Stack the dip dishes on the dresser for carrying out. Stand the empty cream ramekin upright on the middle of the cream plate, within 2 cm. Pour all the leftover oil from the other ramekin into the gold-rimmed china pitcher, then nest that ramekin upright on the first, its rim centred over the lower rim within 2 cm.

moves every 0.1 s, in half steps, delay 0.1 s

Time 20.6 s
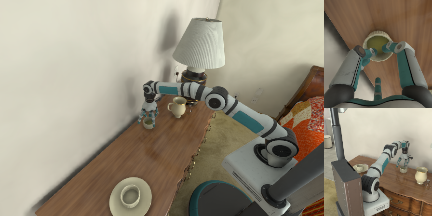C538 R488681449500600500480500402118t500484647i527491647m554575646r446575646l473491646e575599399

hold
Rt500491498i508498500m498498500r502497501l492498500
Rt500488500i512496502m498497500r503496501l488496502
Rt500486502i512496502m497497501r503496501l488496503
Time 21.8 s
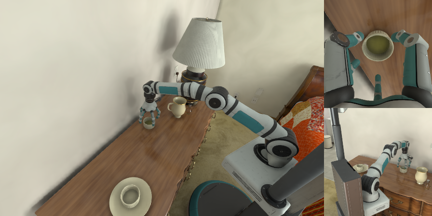C538 R488681449500600500480500402130t500437648i556482648m546563648r454564648l444482648e575599399

Rm497496500r503496500
Rm497496500r503496500
Rm497496500r503496500
Rm497497499r503496499
Rm498497499r503496499
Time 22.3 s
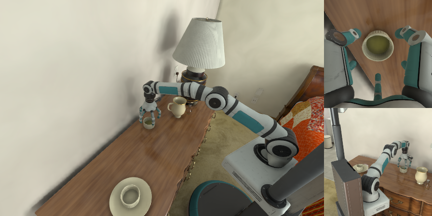C538 R488681449500600500480500402125t500433647i564479646m542558648r457559648l436480647e575599399

hold
hold
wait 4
R502512499t500502500i496501500m498498500r502497500l504501500
R502528499t500503500i495501500m497496500r503496500l505501500
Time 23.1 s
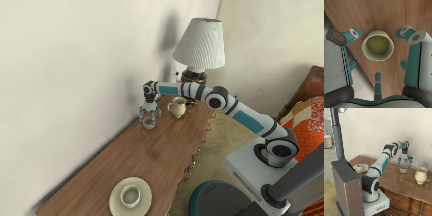C538 R488681449500600500480500402119t500433647i564479646m540555647r460555647l436479647e575599399

R502538499t500503500i495501500
R502540499t500503500i495502500m497496500r503496500l505502500
R503538501i495502500m497496500r503496500l505502500
R503532501t500502500i495502500m497496500r503496500l505502500
